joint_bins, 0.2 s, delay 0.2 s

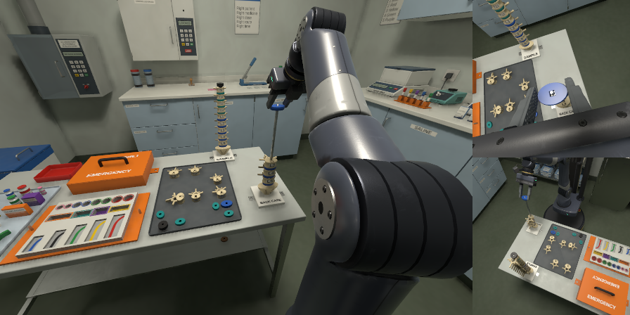R joints 18 13 45 12 83 -15, 543 -110 387, 64 0 -77, 0 -100 0, 44. Torso joints 232. Base. Head -12 32. Camera 28 134 540, 83 -18 -53, -21 -98 0

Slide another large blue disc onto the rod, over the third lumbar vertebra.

128 121 165 130 99 122 79 128 128 128 128 128 128
